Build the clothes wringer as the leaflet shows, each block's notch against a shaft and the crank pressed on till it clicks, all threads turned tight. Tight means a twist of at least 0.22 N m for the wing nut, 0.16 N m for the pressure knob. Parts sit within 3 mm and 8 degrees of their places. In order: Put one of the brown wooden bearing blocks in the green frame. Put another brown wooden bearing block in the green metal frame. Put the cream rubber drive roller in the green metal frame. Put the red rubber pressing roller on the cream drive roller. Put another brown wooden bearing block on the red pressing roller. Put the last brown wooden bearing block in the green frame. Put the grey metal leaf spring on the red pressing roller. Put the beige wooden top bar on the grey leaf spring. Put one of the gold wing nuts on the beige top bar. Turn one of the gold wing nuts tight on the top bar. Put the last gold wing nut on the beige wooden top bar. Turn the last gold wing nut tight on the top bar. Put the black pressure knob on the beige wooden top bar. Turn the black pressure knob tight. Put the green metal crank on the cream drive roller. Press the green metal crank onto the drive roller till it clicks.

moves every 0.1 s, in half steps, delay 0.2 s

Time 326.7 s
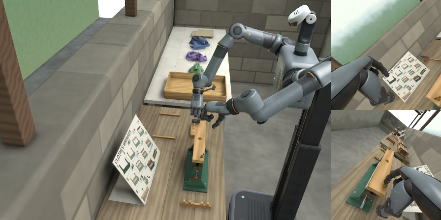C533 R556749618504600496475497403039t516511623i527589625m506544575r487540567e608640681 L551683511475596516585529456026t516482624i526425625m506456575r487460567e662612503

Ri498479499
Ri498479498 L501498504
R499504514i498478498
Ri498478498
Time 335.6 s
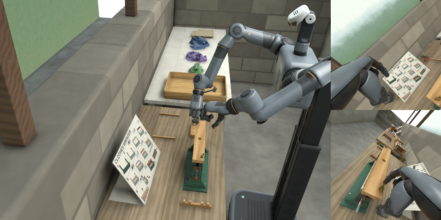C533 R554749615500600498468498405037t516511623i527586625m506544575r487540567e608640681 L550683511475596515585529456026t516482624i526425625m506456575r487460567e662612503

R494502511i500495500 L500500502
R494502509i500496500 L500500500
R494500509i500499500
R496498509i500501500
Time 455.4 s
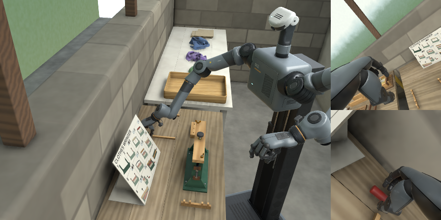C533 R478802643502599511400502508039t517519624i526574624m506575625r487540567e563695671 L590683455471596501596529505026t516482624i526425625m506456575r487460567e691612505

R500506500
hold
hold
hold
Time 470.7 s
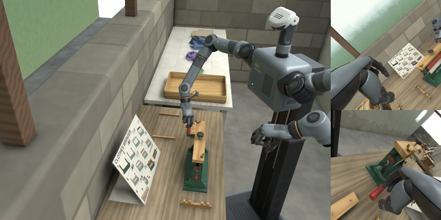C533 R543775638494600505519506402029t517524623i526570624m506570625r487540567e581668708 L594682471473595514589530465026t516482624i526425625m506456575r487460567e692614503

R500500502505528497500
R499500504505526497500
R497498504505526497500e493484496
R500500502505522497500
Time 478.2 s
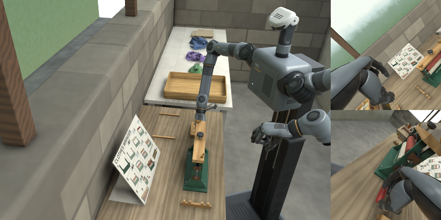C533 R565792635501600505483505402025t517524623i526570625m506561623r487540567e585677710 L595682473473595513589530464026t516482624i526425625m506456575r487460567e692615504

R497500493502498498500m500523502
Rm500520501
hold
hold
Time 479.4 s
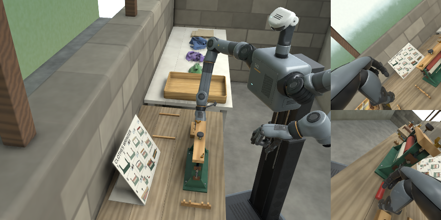C533 R565787638501600508484508402036t517524623i526570625m506583626r487540567e586671712 L594682471474595514589530464026t516482624i526425625m506456575r487460567e693615504

R539428542m500489499
R550430547m500493499
R554432547
R547444540
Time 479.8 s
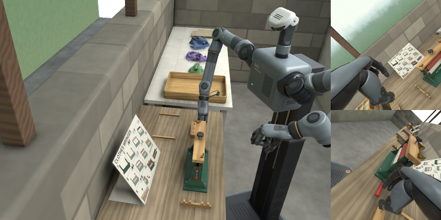C533 R570772646501600508485508402031t517524623i526570625m506573625r487540567e596655717 L594682471473595514589530464026t516482624i526425625m506456575r487460567e692615503

R533460527 L502500498
R517480516
R505496507
hold
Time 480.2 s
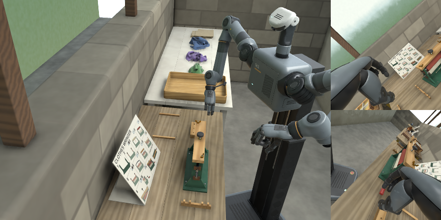C533 R580760654501600508484508402030t517524623i526570625m506571625r487540567e608639717 L595682471473595514589530464026t516482624i526425625m506456575r487460567e692615503

hold
hold
hold
hold
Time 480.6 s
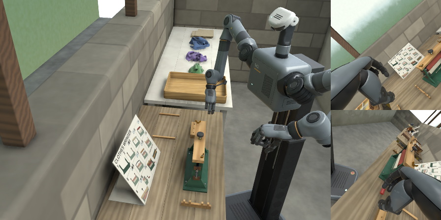C533 R580760655501600508485509402030t517524623i526570625m506571625r487540567e609638717 L594682471474595514589530464026t516482624i526425625m506456575r487460567e692615504

R502500500
hold
hold
hold
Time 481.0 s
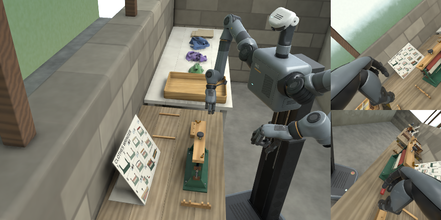C533 R581760655501600509485509402030t517524623i526570625m506571625r487540567e609638717 L594682471473595514589530464026t516482624i526425625m506456575r487460567e692615504

hold
hold
hold
hold
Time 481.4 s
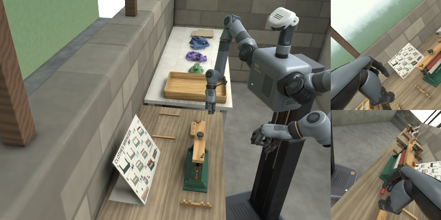C533 R581760655501600509485509402030t517524623i526570625m506571625r487540567e609638717 L594682471473595514589530464026t516482624i526425625m506456575r487460567e692615504

hold
hold
hold
hold
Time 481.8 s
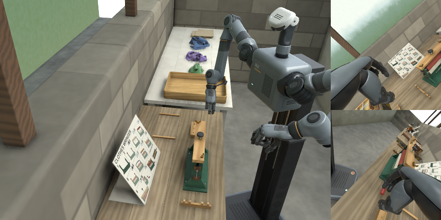C533 R581760655501600509485509402030t517524623i526570625m506571625r487540567e609638717 L594682471473595514589530464026t516482624i526425625m506456575r487460567e692615504

done
